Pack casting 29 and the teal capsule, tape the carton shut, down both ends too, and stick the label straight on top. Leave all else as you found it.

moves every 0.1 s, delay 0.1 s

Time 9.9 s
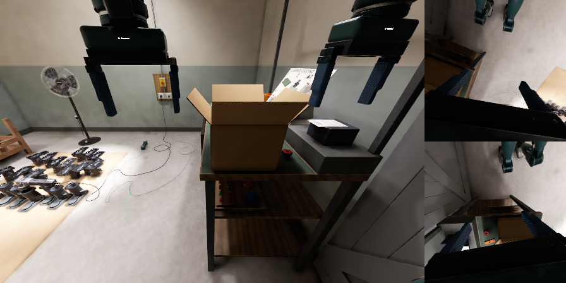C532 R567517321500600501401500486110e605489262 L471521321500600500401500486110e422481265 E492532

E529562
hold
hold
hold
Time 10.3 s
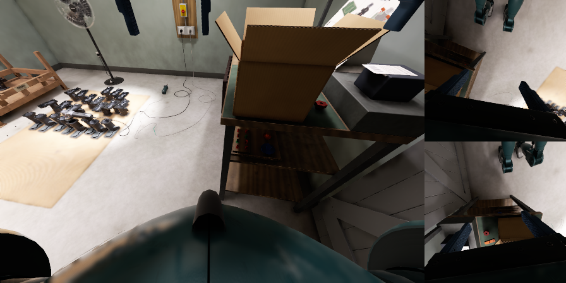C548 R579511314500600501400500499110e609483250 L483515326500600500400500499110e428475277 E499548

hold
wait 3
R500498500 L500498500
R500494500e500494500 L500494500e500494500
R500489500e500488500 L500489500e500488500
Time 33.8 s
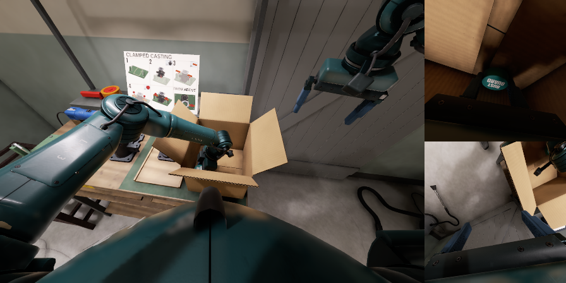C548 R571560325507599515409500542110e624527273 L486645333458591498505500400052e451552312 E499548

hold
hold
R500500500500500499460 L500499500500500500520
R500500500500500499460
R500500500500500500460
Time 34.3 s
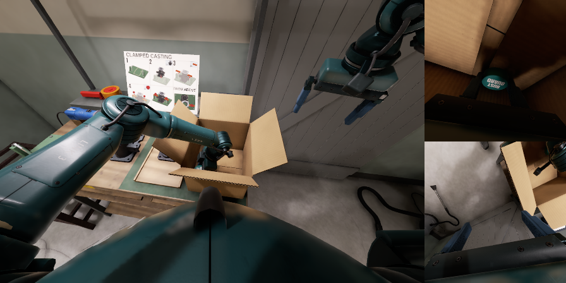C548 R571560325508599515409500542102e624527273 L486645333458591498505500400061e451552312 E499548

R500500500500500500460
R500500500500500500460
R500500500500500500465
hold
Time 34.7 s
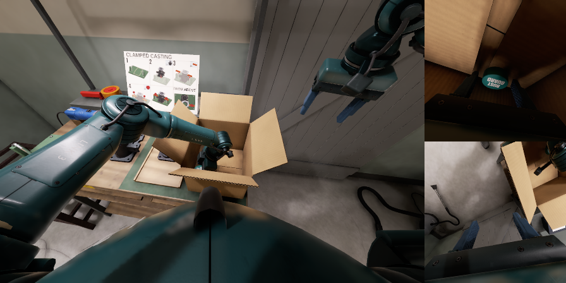C548 R571560325508599516409500542066e624527273 L486645333458591498505500400072e451552312 E499548

hold
hold
hold
L501497500
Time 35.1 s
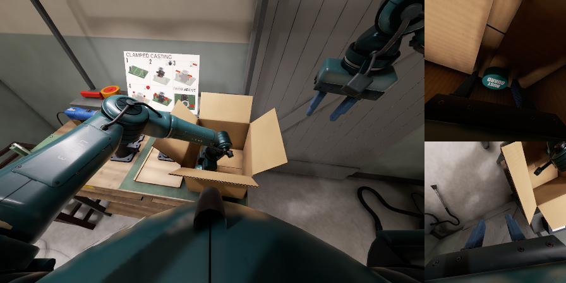C548 R571560325507599516409500542044e624527273 L486645333458591498505500400072e451552312 E499548

L501490500
R500502505499505502500 L502482501
R499504514497514504500 L504474501
R499507521496520506500 L506463502500499499500
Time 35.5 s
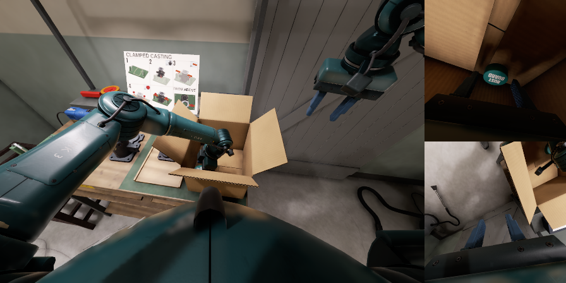C548 R571560326507599515410500544044e624528274 L487641333458591498505500400072e450549312 E499548

R498508523496522507500 L507450502500498499500
R499508523496522507500 L509442501500497497500
R499507523495522507500 L510438500501496496500
R498507524495522507500 L509438501501495495500
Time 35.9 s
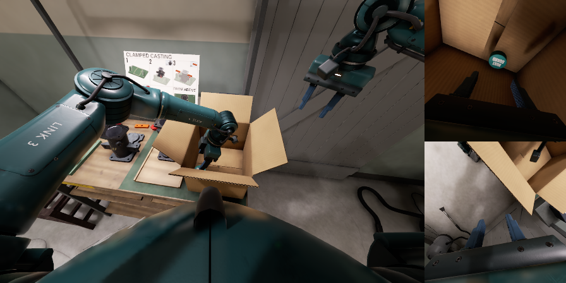C548 R571563337499600506431495572044e620529281 L490618333461592497508500400072e446533313 E499548

R498507524496522507500 L509439501500494495500
R498507524496522507500 L510438500501493494500
R498507523496522506500 L512439499502492493500
R498507523496522506500e490498511 L516445499504490490500
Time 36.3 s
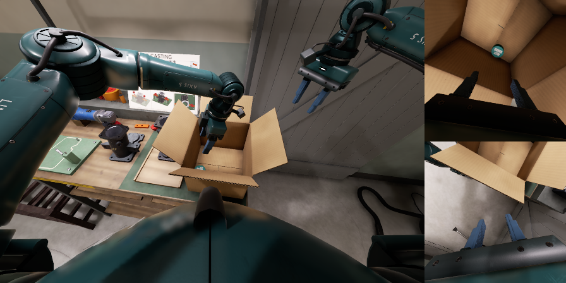C548 R570566346491600501455495589044e616529285 L494595333468595496516501401072e442523312 E499548

R498507524496522507500e490500511 L522455500509485486500
R498506524496522507500 L526470499513482483500e488479492
R498507524495522507500 L529486499515480481500
R493506524496521507500 L529496500516479481500
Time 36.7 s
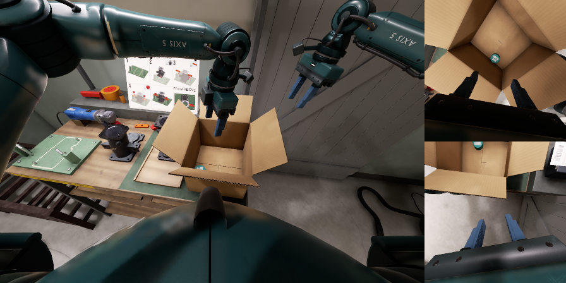C548 R569568356481598499486499599044e612530291 L503575333487599503536508407072e438512308 E499548

R485506525496520506500 L529499500517479480500
R475505521497515504500 L529497500517479480500
R467503515499509503500 L528497499517479480500
R465501509500504501500 L527496499517479481500
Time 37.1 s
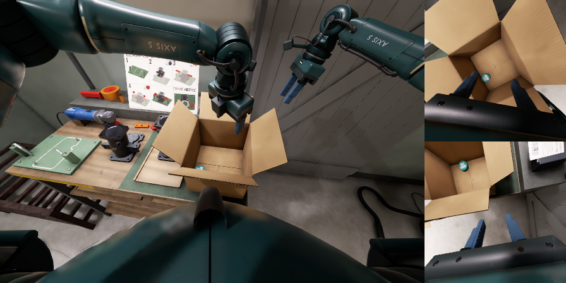C548 R561571366471596499516506599044e603531299 L516574333513594531569514429072e436507306 E499548

R469500506 L527496500517479481500
R474500504 L527495500516480481500
R479500503 L525495500516480481500
R486500503 L519496499512485485500
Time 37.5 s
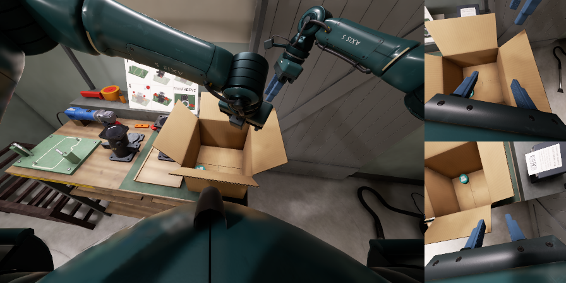C548 R550571369471596500518506598044e597531302 L526572333522581555588508453072e442504305 E499548

R493500501 L510498499506493492500
R498500500
L499500501
hold
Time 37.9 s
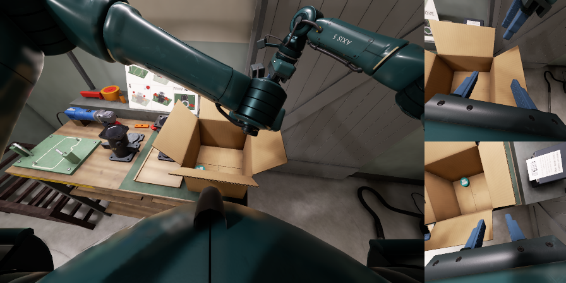C548 R546571369471596500518506598044e595531304 L531571332525571566594500465072e448504305 E499548

hold
hold
B501502501
B501506502
B502511504
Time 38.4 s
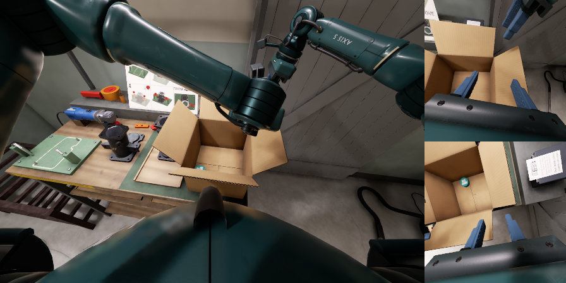C548 R546571369471596500518505598044e595531304 L531571332525571566594500465072e447505305 E499548

B503516506
B504520508
B505523509
B505527510
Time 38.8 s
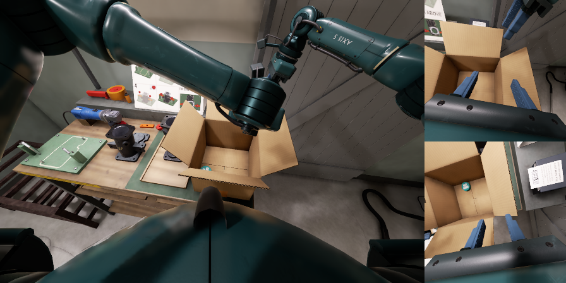C548 R546571369471596500518506598044e595531304 L531571332525571566594500465072e447505305 E499548

B506530512
B506533513
B507535514
B507537514
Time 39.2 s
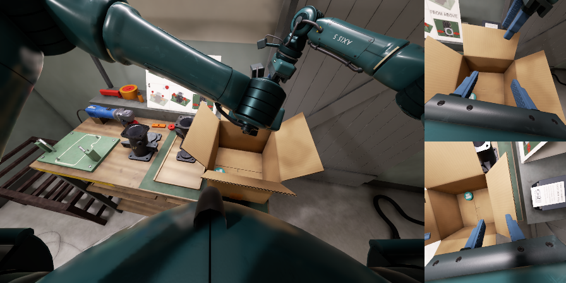C548 R546571369471596500518506598044e595531304 L531571332525571566594500465072e447504305 E499548

B507538514
B508539515
B508538515
B507538515
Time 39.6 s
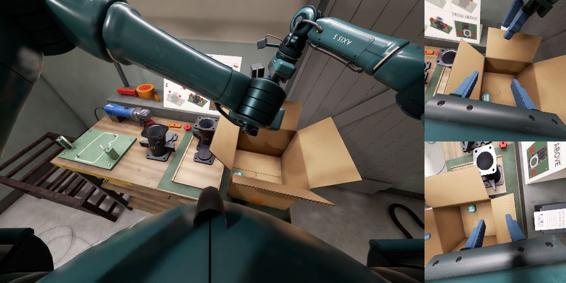C548 R546571369471596500518505598044e593531305 L531571332525571566594500465072e445505305 E499548

B507537515
B507536514
B507534513
B506532512
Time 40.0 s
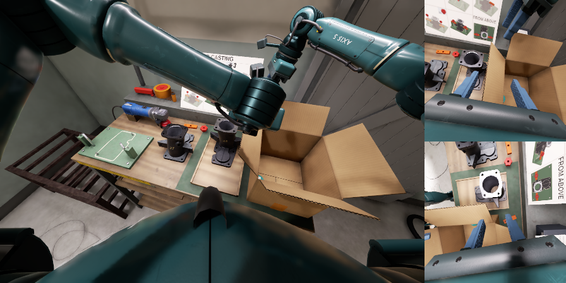C548 R546571369471596500518505598044e595531304 L531571332525571566594500465072e448505305 E499548

B505528511
B505525510
B504521509
B504518507
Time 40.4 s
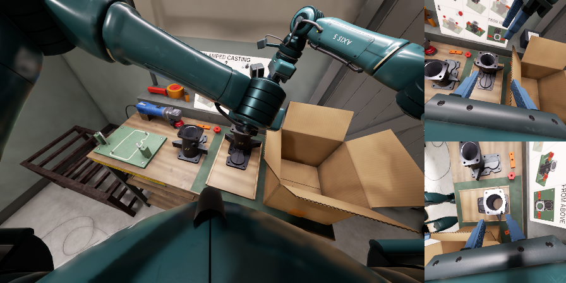C548 R546571369471596500518505598044e594531304 L531571332525571566594500465072e446505305 E499548

B503513505
B502509503
hold
hold
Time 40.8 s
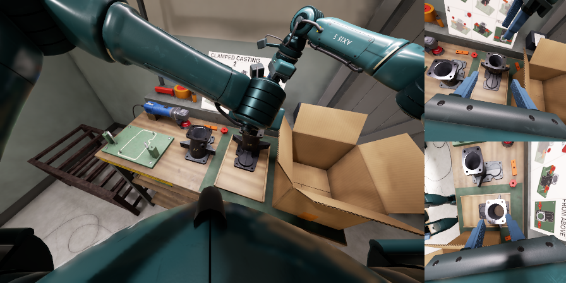C548 R546571369471596500518506598044e595531303 L531571332525571566594500465072e448504305 E499548

hold
hold
hold
R505511505 L501516505500500500538
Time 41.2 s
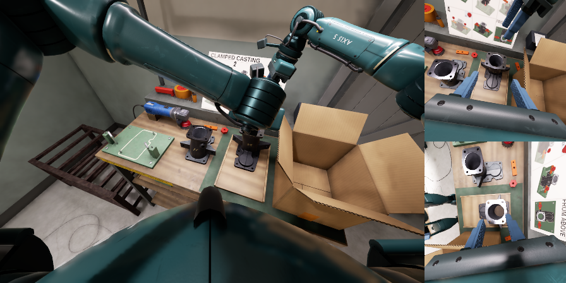C548 R546571369471596500518506598044e595531304 L531571332525571566594500465072e447505305 E499548

R511523511 L502534511
R514534514 L504548517
R512537514 L504551519e513531510
R507536510 L506553520e515532508
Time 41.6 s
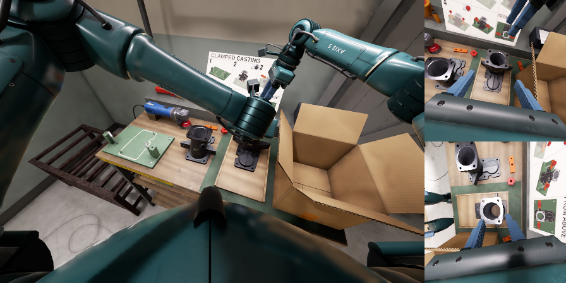C548 R550579373471596500518506598044e594535304 L532583337524571566594500465093e450512308 E499548

R501532505 L508550522
R498526502 L511543523
R497521500 L512535523
R498511499 L511526520
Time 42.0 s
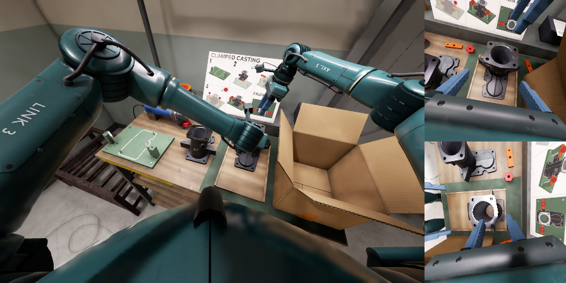C548 R551593376471596500518506598044e592541306 L535604346525571566594500465110e456526311 E499548

L509518515
L505510509
hold
R500500500
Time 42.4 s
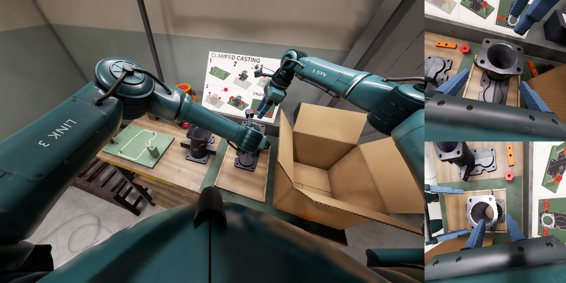C548 R551595376471596500518506598044e592542306 L539612352525571566594500465110e461535311 E499548

hold
hold
R498506500 L503504504
R497512500 L506508508e502517501
R496516500 L507511509
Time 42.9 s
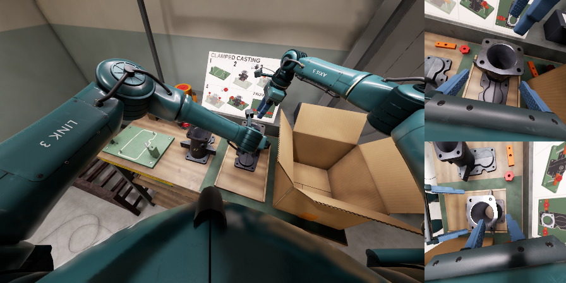C548 R550596376471596500518505598044e592543306 L540613353525571566594500465110e461535311 E499548

R496517500 L505512510
R494521499 L506515514
R493524499 L507518517e508522496
R492525499 L507519517e506526495
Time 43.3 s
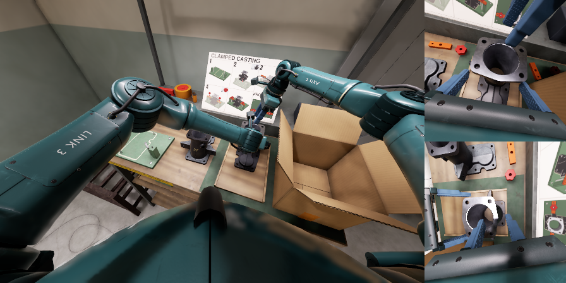C548 R548606376471596500518506598044e590548306 L543620359525571566594500465110e464546310 E499548

R493522500 L505517515e507522495
R494518500 L505514512e508516495
R496514500 L504510510
R498509500 L502506506
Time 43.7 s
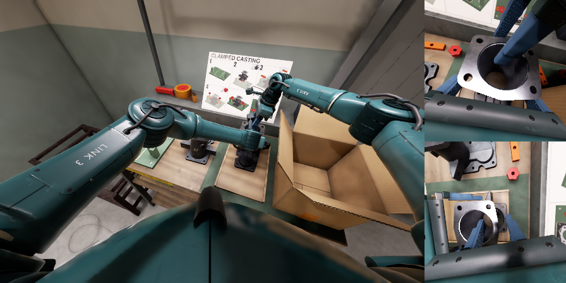C548 R546614376471596500518506598044e588551307 L545626364525571566594499465110e467552308 E499548

L500502502500500501500
hold
R500500500 L500501501500500500500
hold
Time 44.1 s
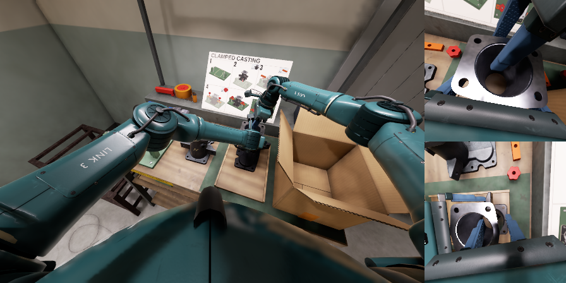C548 R545616376471596500518505598044e588552307 L546627366525571566594500465110e468554308 E499548

hold
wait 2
R500500500500500500460 L500501501500500500466
R500500500500500500460
R500500501500500500460
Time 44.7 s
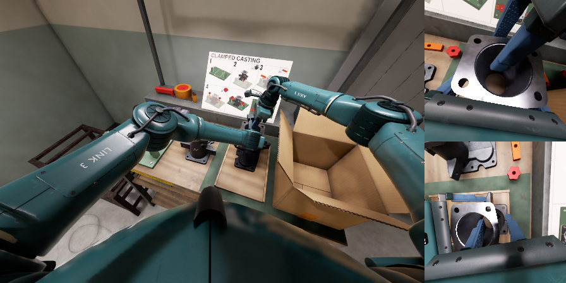C548 R545616376471596500518505598040e588552307 L546627366525570567594500465104e468554308 E499548

R500500501500500500464
R500500500
L494501503
hold
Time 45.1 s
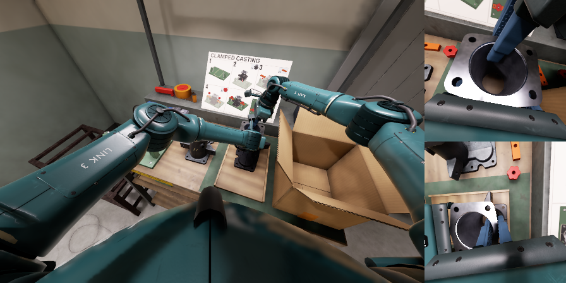C548 R545616376471596500518505598014e588552307 L547627365526570566593499464085e468554308 E499548

hold
hold
hold
R499499500 L494495504
R499498500 L495490505
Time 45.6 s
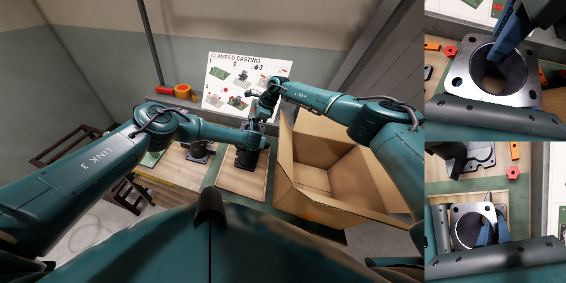C548 R545616376471596501519505598013e588552307 L547627365526571566593499464085e468554308 E499548

R498494500 L494485506
R498489500 L494480506
R497481499 L493472505
R496473498 L494465504503499501490
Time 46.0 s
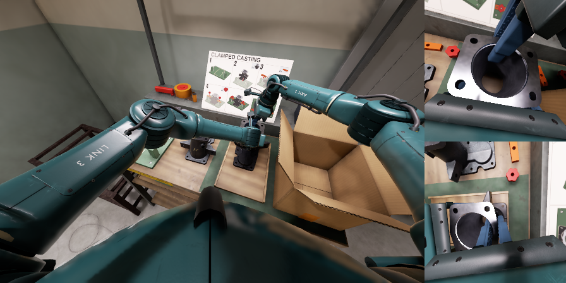C548 R544613376471596501518505598013e588550306 L545624365525572565593500464084e466551307 E499548

R493462497 L492455502
R491451495 L489441499
R488447494 L486436497
R487448493 L485437496e476459505
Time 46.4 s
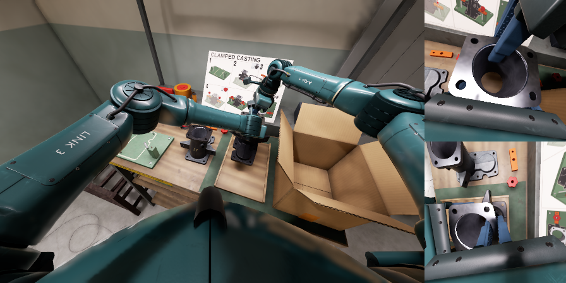C548 R540597375471596501518505598013e589543306 L541608364524573564593501465084e460540310 E499548

R487451492 L485441496e476461502
R487451492 L486441496e477463500
R488451491 L487440495e479469499
R489449491 L488438494e481469497
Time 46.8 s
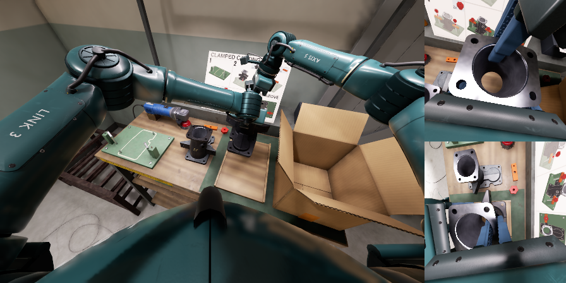C548 R534579372471596501518505598013e587535307 L535590362523573564594501465084e451527311 E499548

R492450490 L491438493e485468495
R496448490 L494437493e488467493
R499449489 L498437492e491470492
R501449489 L500438491504499497500e494472491
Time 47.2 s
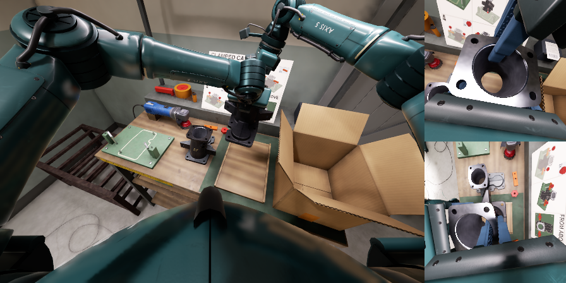C548 R532563370472596500518505598013e586528307 L533574359523573564594501465084e447519310 E499548

R502451489 L501440491e496474491
R503455489 L501443492e497476491
R503462491 L501450493e498479492
R502470492 L500459494e498483493
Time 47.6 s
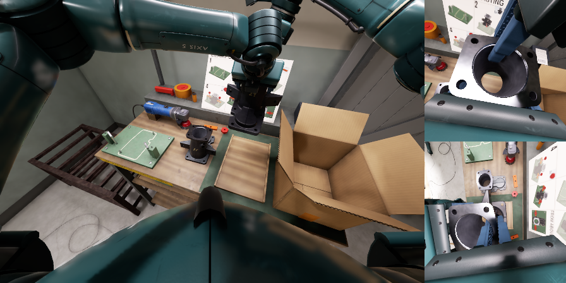C548 R533544366471596501518505598013e585518305 L534555356523573564594501465084e447508306 E499548

R501482494 L500470496e497489495
L499478498e497493497
Le497495498
Le497495498
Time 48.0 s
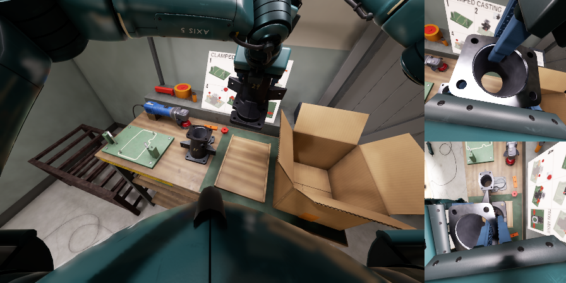C548 R533540365471596501518505598013e584516305 L534552355523572565594501465084e447507305 E499548

hold
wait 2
B499498500
B498494499
B496489498
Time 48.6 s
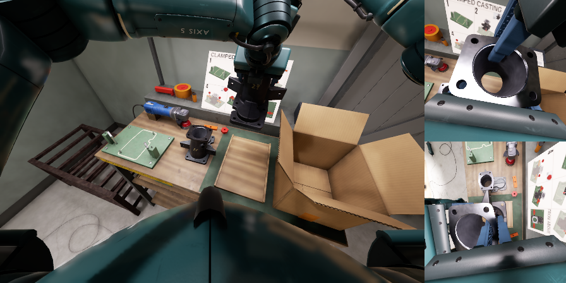C548 R533540365472596501518505598013e584516305 L534552355523573565594501465084e447507305 E499548

B495485497
B493481496
B492478496
B491475496
